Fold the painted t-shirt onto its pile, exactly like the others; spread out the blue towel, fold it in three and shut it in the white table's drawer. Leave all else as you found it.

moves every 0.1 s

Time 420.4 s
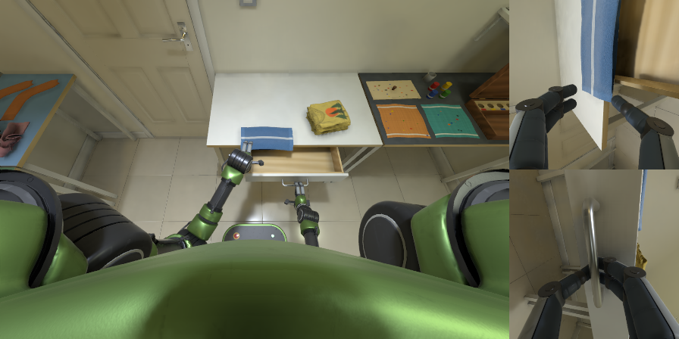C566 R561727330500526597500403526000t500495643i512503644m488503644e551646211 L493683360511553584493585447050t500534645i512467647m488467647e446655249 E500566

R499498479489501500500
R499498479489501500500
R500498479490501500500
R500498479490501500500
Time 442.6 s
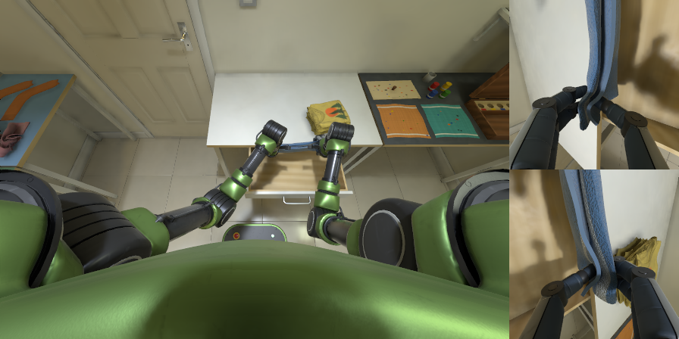C566 R581688371497579562497438579000t500498644i512515647m488516646e561653269 L522688371507579561491562422003t500505645i512485647m488486647e470646281 E500566

R499508501498500499500 L499509501
R499512501498500500500 L499512501498500500500
R500515501498500500500 L499515501498500500500
R500518501498500500500 L499518500497500500500
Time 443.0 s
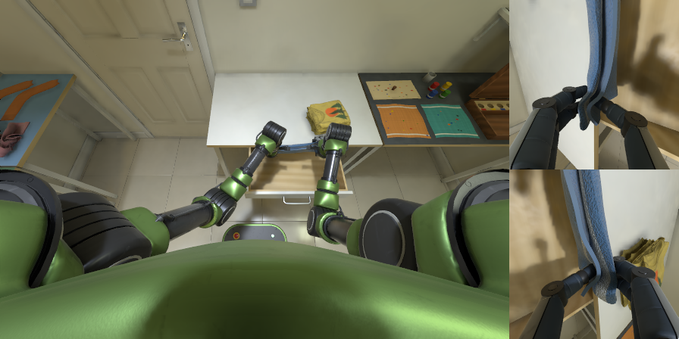C566 R581692372497580560497440580000t500498644i512515647m488516646e561652269 L522692371507580560491560421003t500505645i512485647m488486647e470646282 E500566

R500519500497500500500 L499519500497500500500
R499519499497500500500 L499520499497500500500
R499520497497500500500 L499520497497501501500
R499520493497500499500 L499521493497501501500
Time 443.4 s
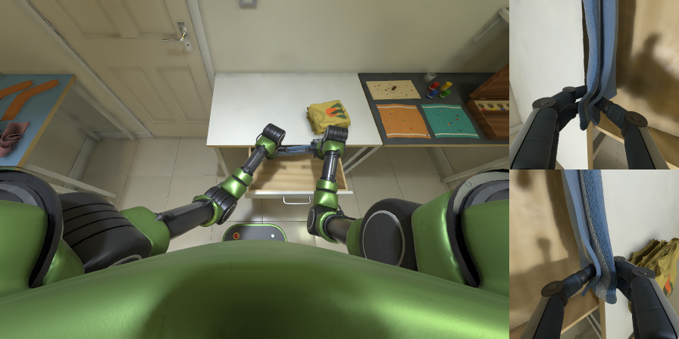C566 R581699372497582557497442582000t500498644i512515647m488515646e561652270 L522699371506582557491557418003t500505646i512485647m488486647e470645283 E500566

R499521488496500499500 L500521488497500501500
R499521484 L499521483497500500500m500511496
R499521481497500500500 L499521481
R500521479 L499522478498500500500
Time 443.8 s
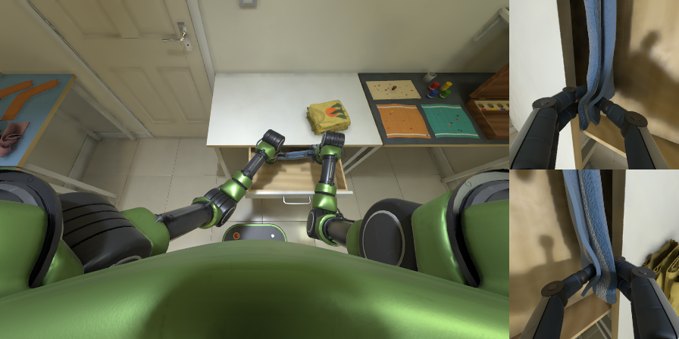C566 R581706367498584555497445584000t500498644i512515647m488515646e561653268 L522706367506584554490555417003t500505646i512485647m488486647e470646282 E500566

R500522476 L499523477
R500522476499500500500 L499523476
R499522475 L499523475499500500500
R499521476 L499521476
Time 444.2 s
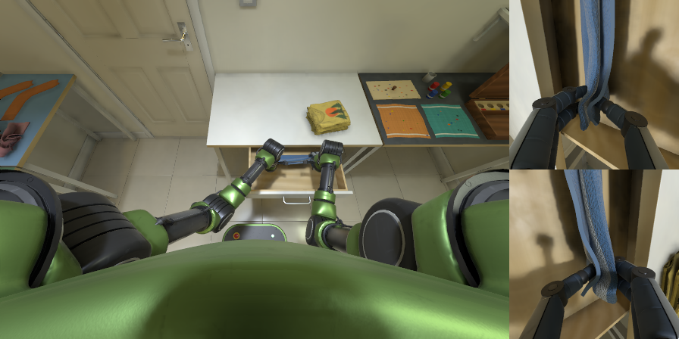C566 R581713360498584554497446584000t500498644i512515647m488515646e560654262 L523713359506584553490554416003t500505646i512485647m488486647e468648277 E500566

R499520477 L499520477
R500518479 L499518478
R500517479 L500517479
R500516481 L499516480
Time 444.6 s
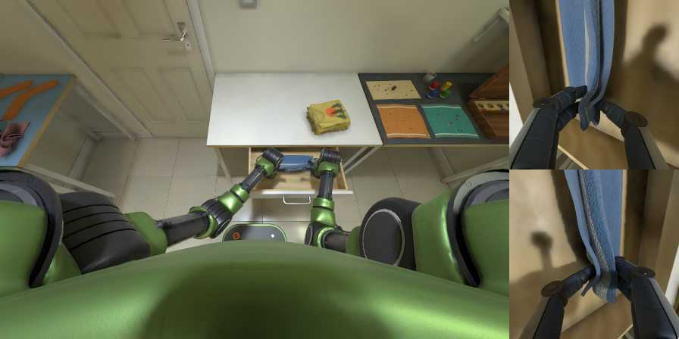C566 R581719353497584554497446584000t500498644i512515647m488515646e558654256 L523720353506585553490553416003t500505646i512485647m488486647e466649273 E500566

R499516481 L499516482
R499515482 L499515482501500500500
R499514483501500499500 L499514483
R500511485 L499511486
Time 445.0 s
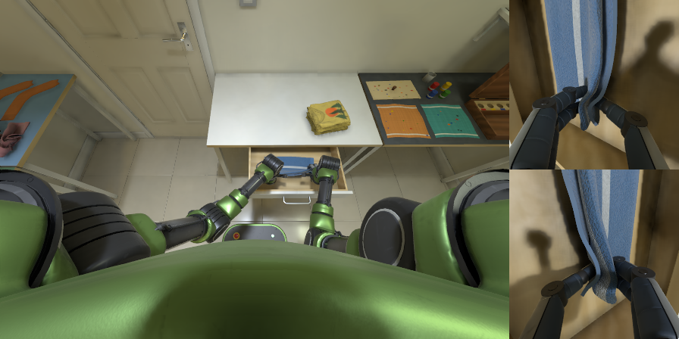C566 R581724348498584554497446584000t500498644i512515647m488515646e557655251 L523724348506584554490554416003t500505646i512485647m488486647e464651270 E500566

R500508488 L499509488
R500505491 L500506491
R499503494500500500500 L500504494
R499502496
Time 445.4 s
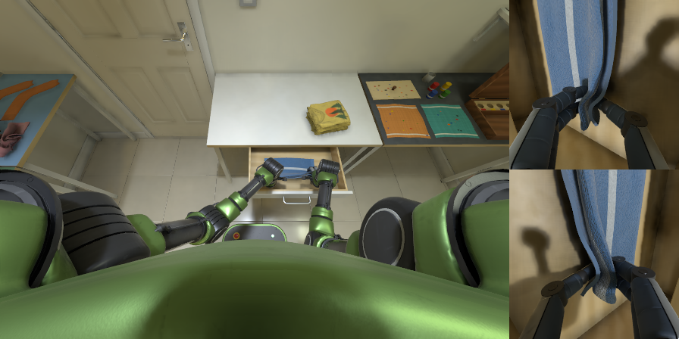C566 R581726345498584555497445584000t500498644i512515647m488515646e556655249 L523727345506584554490554417003t500505646i512485647m488486647e464651268 E500566

hold
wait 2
Rt500522486i500478490m500480492 L499499498t500487493
R500499498499500500500t500513491i500485493m500486494 Lt500495496i500507497m500506497
Rt500494499i500498498m500498499 L499498497499500500500t500508499i500498499m500498499
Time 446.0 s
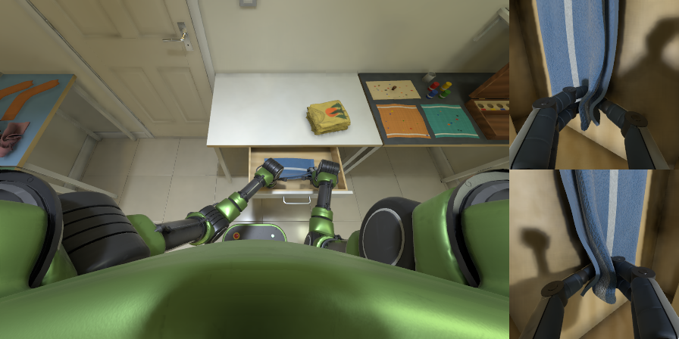C566 R581727345498584554497445584001t500497644i512515647m488515646e556655248 L523727345506584554490554416003t500505646i512485647m488486647e463651268 E500566

R500498497498500500500t500480502i500507500m500507501 L499498497t500517500i500492500m500492500
R500498496497500500500t500479502i500509500m500509501 L499498496497500500500t500518500i500491500m500490500
R499497495496500500500t500480501i500510500m500510501 L500498496496500500500t500516500
R499498495496500500500t500492500i500505500m500505500 L500498495496500500500t500506500m500496500
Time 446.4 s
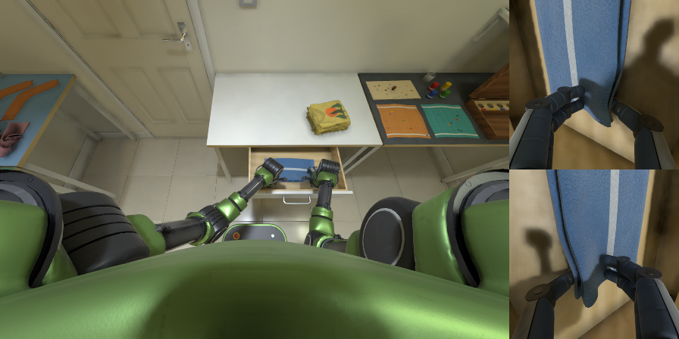C566 R581726344498585552497448585028t500477645i512522646m488522647e556655249 L523726344506585552490552415028t500523645i512478646m488478646e463651268 E500566

R499498494496500500500m500501500 L500499494495500500500i500499500
R500498493496500500500 L500499493495500500500
R500498493495500500500t500500501 L500498493495500501500t500501501
R500498494495500500500 L499498493496500501500
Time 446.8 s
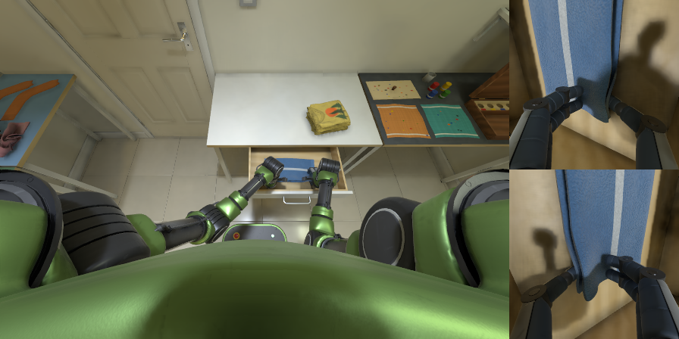C566 R581726342498587548497452587032t500474645i512524646m488524646e556655249 L523726342506588548490548413031t500525645i512477646m488477646e464651269 E500566

R499497495495500499500t500501500 L499497494496500501500t500500501
R499495495 L499495495t500499500
R499492496499500500500t500501500 L500492496499500500500
R500488496501500500500 L500489497
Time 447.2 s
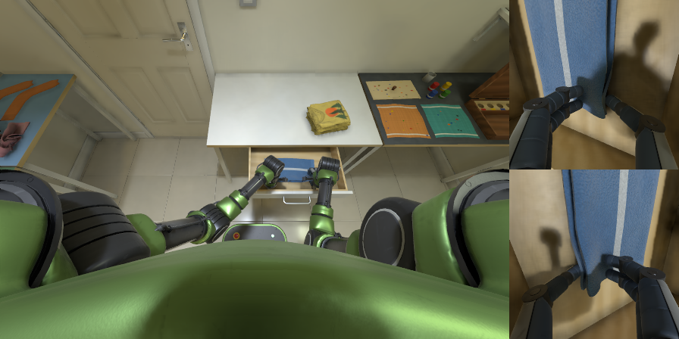C566 R581725341498590544496456590031t500475645i512524646m488523646e556655250 L523725340505590544490544411031t500525646i512477646m488477646e464651269 E500566

R500485497 L499485497501500500500
R500481497502500500500 L499481498502500499500
R499479498 L499479498
R499478497502500500500 L499478497502500500500
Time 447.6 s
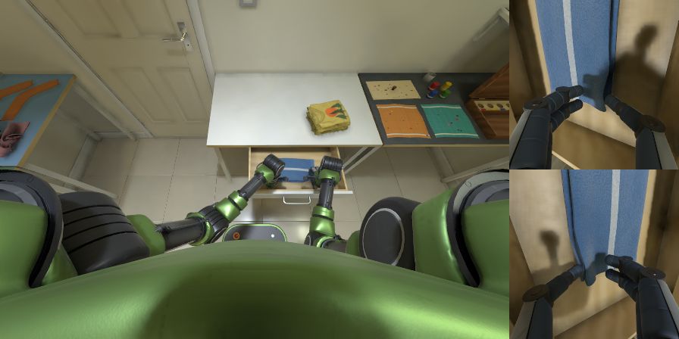C566 R581720340498589546497454589031t500476646i512524646m488523646e556655248 L523720340505589545490546412031t500525646i512477646m488477646e463651267 E500566

R499477497502500500500 L499477496502500500500
R499477495504500500500 L499477495504500500500
R500477494506500500500 L500478494506500499500
R499477491507500500500 L500478492507500499500
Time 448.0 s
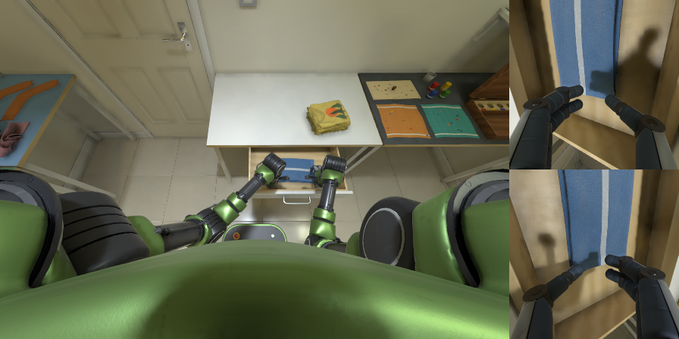C566 R581713339498587549497451587031t500476646i512524646m488523646e555654245 L523713339506587548490549413031t500525646i512477646m488477646e461652265 E500566

R499477489508500500500 L499478489508500499500
R499476488508500500500 L499476487508500499500
R500476486508500500500 L499476485508500499500
R500475485508500500500 L499475484508500499500
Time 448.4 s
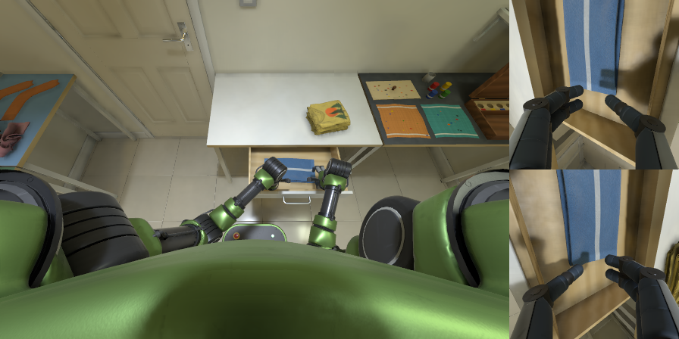C566 R581707336498583555497445583031t500476646i512524646m488523646e552654238 L523707336506584555490555417031t500525646i512477646m488477646e458653260 E500566

R500476484508500500500 L499476484507500499500
R499482488 L500482488506500499500
hold
hold
